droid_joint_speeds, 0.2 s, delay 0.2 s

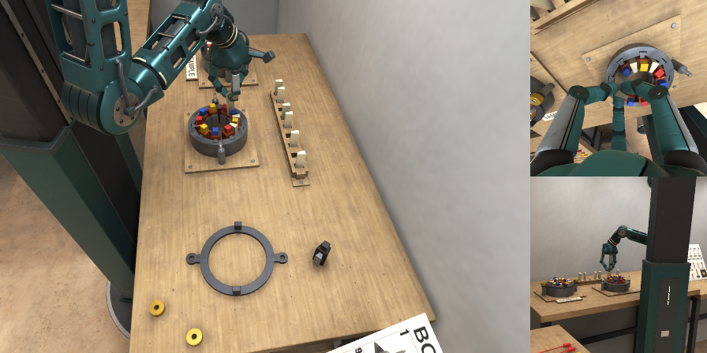R joints -68 -21 125 -8 -65 -166, 182 219 127, -1 1 -100, -57 -82 0, 6, tips 0 -10 151, 11 6 151, -10 6 151. Torso joints 844. Base. Camera 316 -465 665, -3 62 -78, 99 11 5

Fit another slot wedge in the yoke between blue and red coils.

[0.00, -0.02, -0.18, -0.03, 0.21, 0.03, 1.00, 0.000, 0.000, 0.000, -0.005, 0.003, 0.000, 0.000, 0.000, 0.000, 0.000, 0.000, 0.000, 0.00]
